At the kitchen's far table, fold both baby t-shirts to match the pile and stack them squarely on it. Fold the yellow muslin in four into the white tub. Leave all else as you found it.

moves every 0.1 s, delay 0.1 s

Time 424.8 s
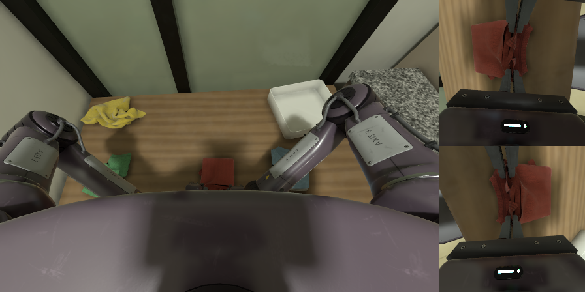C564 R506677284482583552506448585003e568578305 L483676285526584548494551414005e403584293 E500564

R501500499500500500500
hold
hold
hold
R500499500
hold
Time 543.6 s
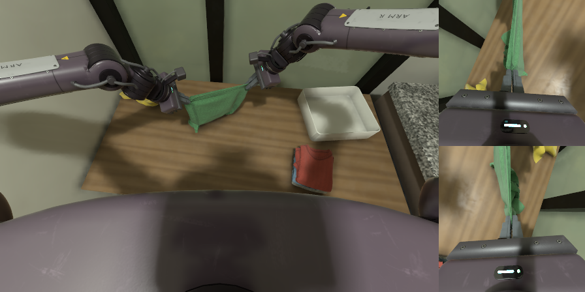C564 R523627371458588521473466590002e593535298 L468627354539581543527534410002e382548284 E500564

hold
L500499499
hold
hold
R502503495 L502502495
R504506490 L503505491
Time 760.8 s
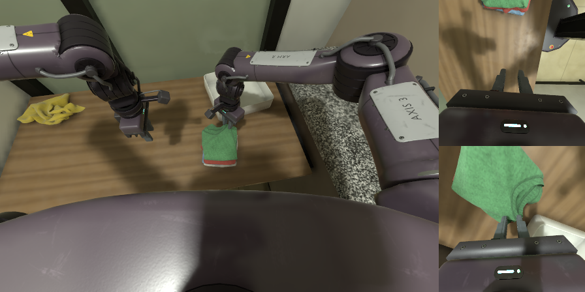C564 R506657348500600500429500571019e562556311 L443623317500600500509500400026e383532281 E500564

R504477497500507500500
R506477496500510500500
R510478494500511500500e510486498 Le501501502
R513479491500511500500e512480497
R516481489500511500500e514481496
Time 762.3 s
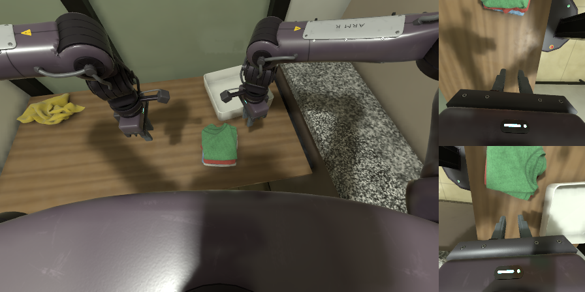C564 R522634337500600500465500593025e583539305 L443622317500600500509500400026e382532281 E500564

hold
hold
R501500499
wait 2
R501499499
hold
B501502501
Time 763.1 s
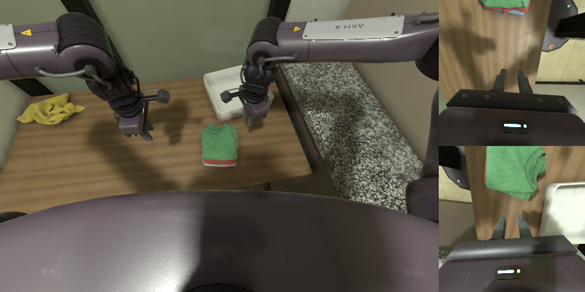C564 R522635337500600500464500593025e583539305 L443622317500600500509500400026e382532281 E500564

B506509506
B512519512
B519529518
B524538524
B528545529
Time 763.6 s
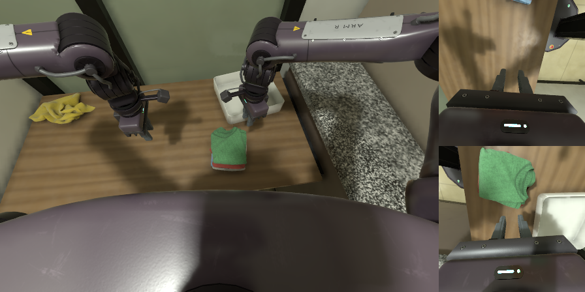C564 R521635338500600500464500593025e580539306 L442622317500600500509500400026e380532282 E500564

B531550531
B532553533
B533554534
B533553534
B531551533
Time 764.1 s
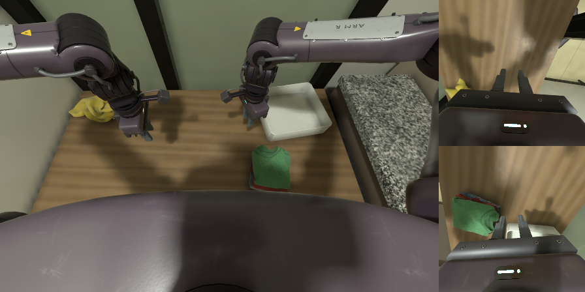C564 R522635337500600500464500593025e587539301 L443622316500600500509500400026e386532280 E500564

B528547530
B525540526
B521533521
B516524516
B510514509
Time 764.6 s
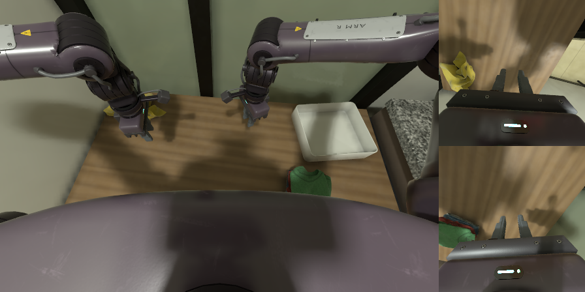C564 R523635337501600500464500593025e587538302 L444622316500600500509500400026e386532280 E500564

hold
hold
hold
hold
hold
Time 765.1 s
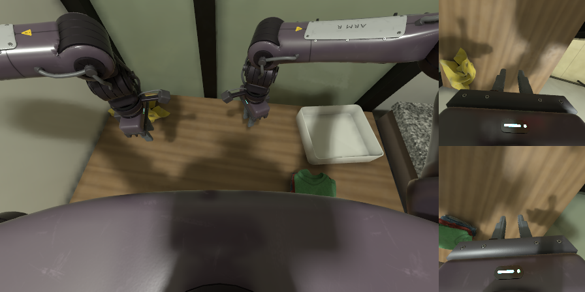C564 R522635337500600500464500593025e582539305 L442622317500600500509500400026e381532281 E500564

hold
hold
hold
hold
hold
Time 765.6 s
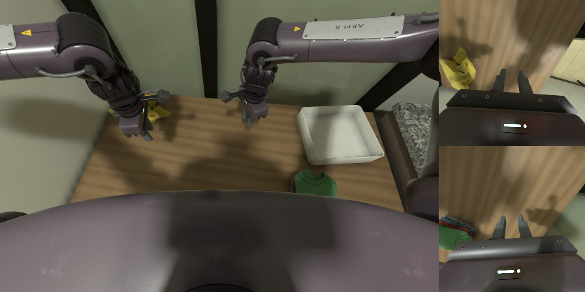C564 R522635337500600500464500593025e583539305 L443622317500600500509500400026e382532281 E500564

R501498498500501501509 L500499504500504500497e506493504
R502497498500502501500 L499500510500508500500e507489505
R502497497500503502500 L498500513500510501500e509493508
R503497496499503502500 L498500513500510501500e506497507
R503496496499503502500 L499501514501511500500e507498507
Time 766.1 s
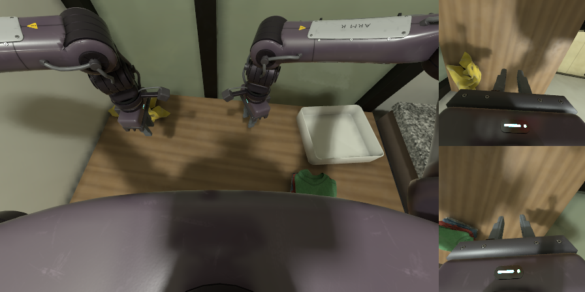C564 R523634336498600500468500595034e585539304 L442622321499600500497500400023e384529282 E500564

R503495496500503502500 L498501515501512500500
R503495496500504502500 L497501516500513501500
R503495496499504502500 L498502517500514501500
R503495496499504503500 L498503519501515501500
R504495495499504503500 L498503520501515501500
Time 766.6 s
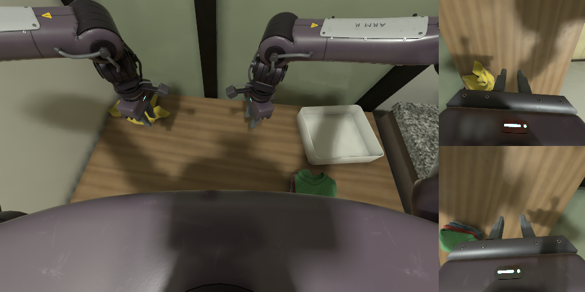C564 R524631335493600499475500597034e590539301 L440624332498600501470500405023e389528287 E500564

R504495495500504503500 L497503519501515501500
R503494495500504503500 L497503519501516501500
R503494495499504503500 L497504520500516501500
R503494495499505502510 L497504522500516500500
R504494495499505503500 L497504522501516500500
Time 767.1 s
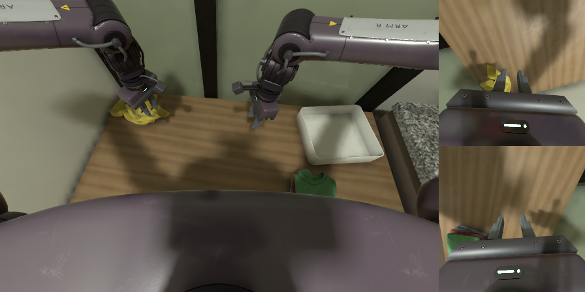C564 R526629333488599498482500598034e595539298 L439626343497600501445500416023e393527291 E500564

R503494494499504503500 L497505521501517501500
R503494494500504503500 L497506521501517501500
R503494495500504504500 L497506521500516501500e514509513
R504494495500504504500 L497508521500516501500e513513513
R504494495500503504500 L497509521501516501500e514512513
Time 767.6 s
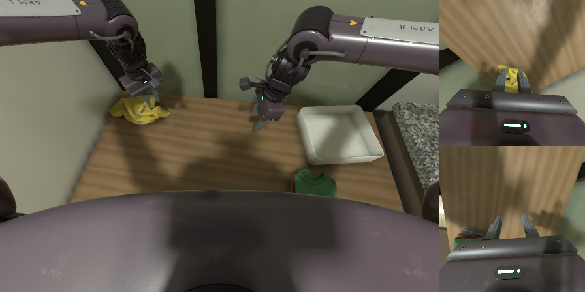C564 R528625330481598499491499600044e602539293 L437630357497600502420499440023e401531298 E500564

R503494495500503504500 L497509520501516501500e514512512
R502495494500504503500 L497510519500515501500e515514512
R502495494500504503500 L497511518500514501500e517512512
R503494496500503503500 L498510518501514501500e516513511
R503495495499503503500 L498510516501513501500e513516509
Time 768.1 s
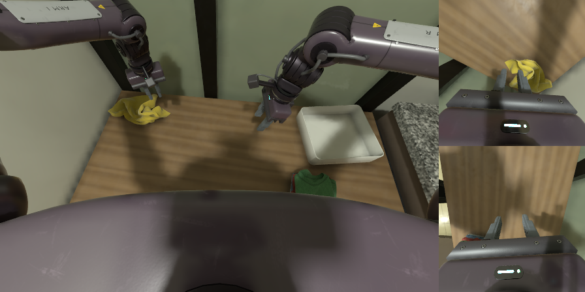C564 R529623328475597500498499600044e607540288 L435636368496600504406497466023e408537303 E500564

R502495495499503503500 L497510515500512500500
R502495495500502503500 L497509515500512500500
R502495496500502503500 L498509514501511501500
R502496496500502502500 L499509512501510501500e515514508
R502497496500502502500 L498507510500509500500e514515507
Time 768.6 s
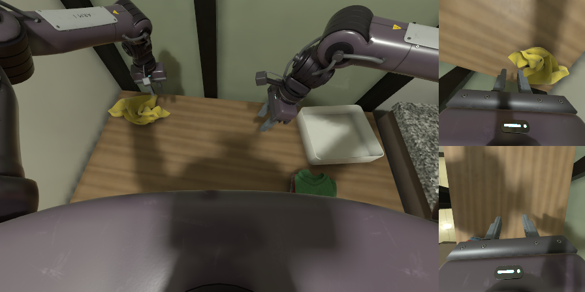C564 R530621326470595501503500600044e611541283 L434643377496600505401497487023e415544307 E500564

R500498497 L498504505500505500500
hold
hold
hold
hold
